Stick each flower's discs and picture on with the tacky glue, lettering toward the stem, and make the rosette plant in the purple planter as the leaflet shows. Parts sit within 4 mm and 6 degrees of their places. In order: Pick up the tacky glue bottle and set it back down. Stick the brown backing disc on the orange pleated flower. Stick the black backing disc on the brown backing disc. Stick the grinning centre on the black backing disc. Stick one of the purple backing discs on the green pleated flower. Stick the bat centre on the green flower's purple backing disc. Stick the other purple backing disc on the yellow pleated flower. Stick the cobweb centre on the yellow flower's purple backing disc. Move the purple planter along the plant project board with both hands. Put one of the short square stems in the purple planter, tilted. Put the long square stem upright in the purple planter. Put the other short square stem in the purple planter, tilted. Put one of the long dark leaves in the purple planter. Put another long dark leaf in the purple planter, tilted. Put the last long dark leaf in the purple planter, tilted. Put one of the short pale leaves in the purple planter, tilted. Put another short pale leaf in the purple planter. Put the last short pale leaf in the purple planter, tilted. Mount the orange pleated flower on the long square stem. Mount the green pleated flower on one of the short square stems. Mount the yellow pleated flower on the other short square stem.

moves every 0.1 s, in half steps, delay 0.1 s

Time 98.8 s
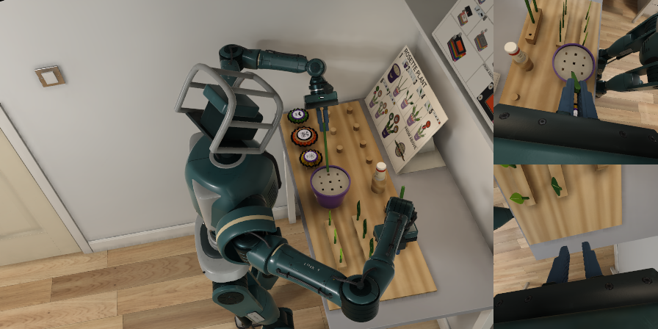C550 R571850449500600500599500515022e536785383 L533840566507575435401500489007e457796620

L500510496
L500510496
L502510495
L502510495
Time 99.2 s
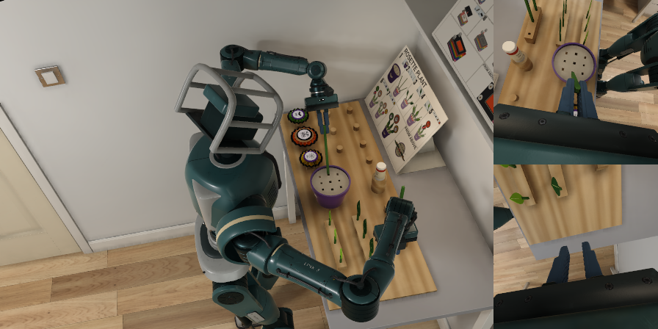C550 R571850449500600500599500515022e536785383 L534842565507575435401500489007e457796620

L500512496
L500512496
L500510496
L502510495
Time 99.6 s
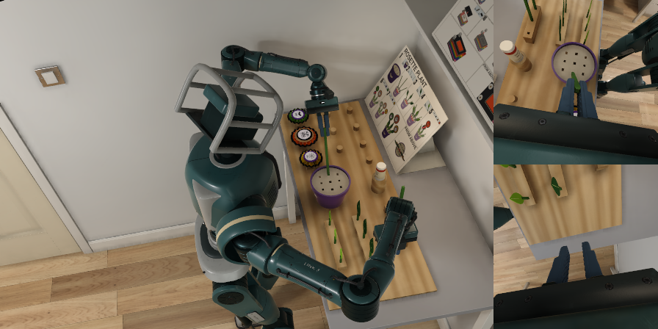C550 R571850449500600500599500515022e536785383 L534844564507575435401500489007e458797620

L500510496
L500512496
L500510496
L502510495
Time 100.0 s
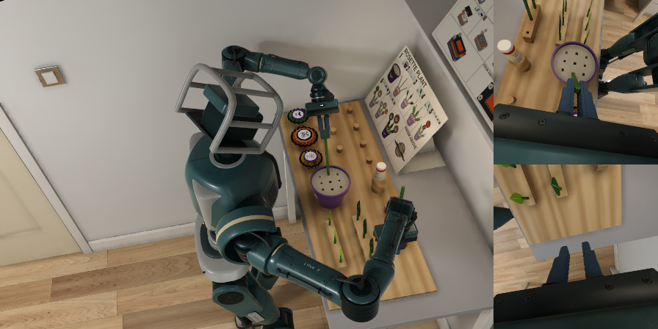C550 R571850449500600500599500515022e536785383 L534846563507575434401500489007e458797620

L502510495
L500512496
L500510496
L500510496
